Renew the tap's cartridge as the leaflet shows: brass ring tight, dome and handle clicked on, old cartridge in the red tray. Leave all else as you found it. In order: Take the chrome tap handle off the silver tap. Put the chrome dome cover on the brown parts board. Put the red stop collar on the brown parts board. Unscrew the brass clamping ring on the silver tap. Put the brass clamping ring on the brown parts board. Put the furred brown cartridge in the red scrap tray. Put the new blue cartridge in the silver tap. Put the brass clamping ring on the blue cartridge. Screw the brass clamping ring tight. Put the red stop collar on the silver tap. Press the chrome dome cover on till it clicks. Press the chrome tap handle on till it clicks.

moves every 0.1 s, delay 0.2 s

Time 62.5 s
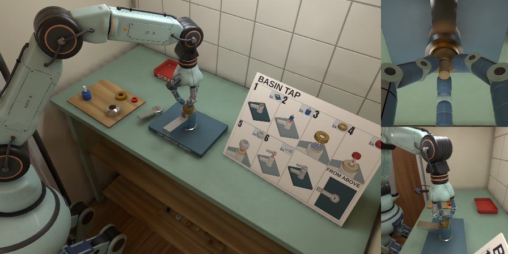C544 R498669458500600500462500592014t500486647i514508647m487507647e421588423

Rt500500499i495497499m501500499
Rt500506497i494497497m507496496
Rt500515493i486492491m515491490
Rt500517492i483491489m520489488
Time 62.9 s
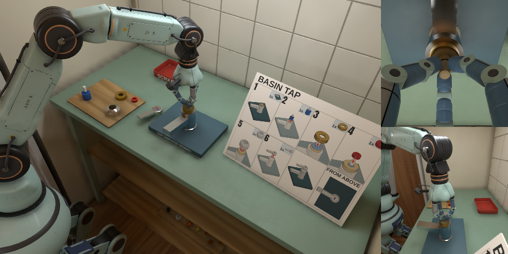C544 R498669458500600500462500592009t500487647i511506647m489506648e421588423

Ri483490489m519489488
R500498500
R500491500
R500483500
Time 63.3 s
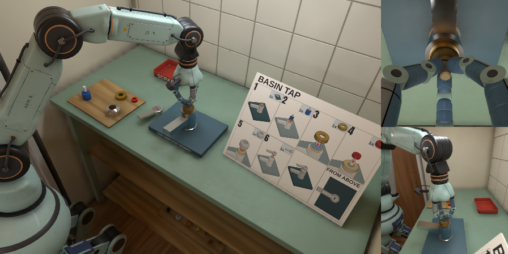C544 R498669458500600500462500592006t500490647i510506647m490506647e421588423

R499477500
R499474502
R497479514501500499500
R494485528502500498500
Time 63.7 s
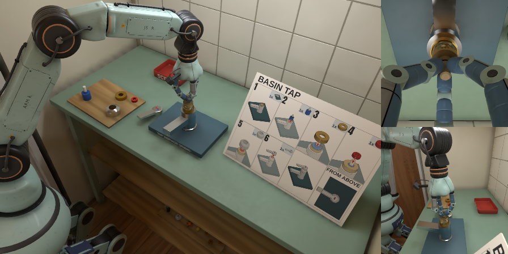C544 R498661458500600500462500592006t500490647i510506647m490506647e419587422

R490492541503500498500
R488499548503500498500
R488503550504499498500
R488505551504499498500t500516492i481489487m521487486
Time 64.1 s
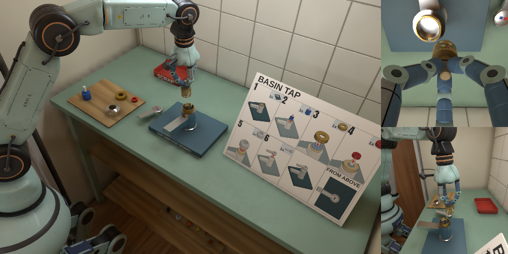C544 R495655471503600503462498592006t500490647i510506647m490506647e418588427

R487506551504500498500t500515492i482489488m520488487
R487508550504500497500t500517491i480488486m522487485
R488509550504500497500t500518489i478487483m524485482
R488510551505500498500t500519488i477486482m525485481
